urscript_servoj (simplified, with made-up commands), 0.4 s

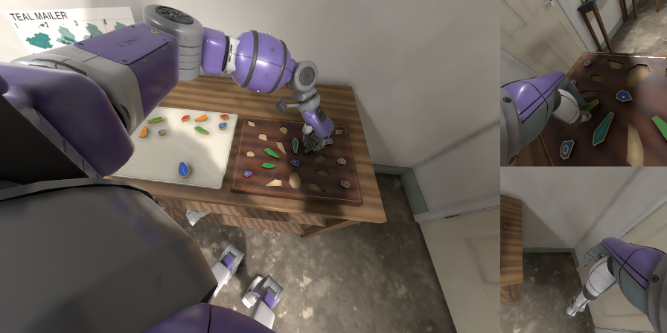R joints 123 93 -70 130 -100 85 -134, 401 -359 342, 1 0 -100, 99 -17 1, 96, tips 15 -12 123, 21 106 124, 4 106 125, -13 107 122. L joints 103 36 -101 79 118 -47 -63, 522 80 55, 0 0 -100, -2 100 0, 3, tips 15 -38 124, 15 -66 125, 7 -45 63, -10 -42 56. Torso joints 433. Base. Head 37 62. Camera 137 39 517, 38 29 -88, 61 -79 0
right: servoj([2.1402, 1.6295, -1.2267, 2.2690, -1.7456, 1.4786, -2.3410])
right: rq_move(0)
right: set_thumb([0.015, -0.012, 0.123])
right: set_index([0.021, 0.106, 0.124])
right: set_middle([0.004, 0.106, 0.125])
right: set_ring([-0.013, 0.107, 0.122])
left: servoj([1.7952, 0.6358, -1.7627, 1.3811, 2.0551, -0.8209, -1.0980])
left: rq_move(247)
left: set_thumb([0.015, -0.038, 0.124])
left: set_index([0.015, -0.066, 0.125])
left: set_middle([0.007, -0.045, 0.063])
left: set_ring([-0.010, -0.042, 0.056])
set_torso([0.433])
set_base([0.000, 0.000, 0.0000])
set_head([0.6521, 1.0784])

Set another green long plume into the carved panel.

left: servoj([1.7787, 0.6298, -1.7587, 1.3659, 2.0536, -0.8170, -1.1113])
left: rq_move(255)
left: set_thumb([0.017, -0.055, 0.117])
left: set_index([0.018, -0.049, 0.119])
set_head([0.6503, 1.0771])
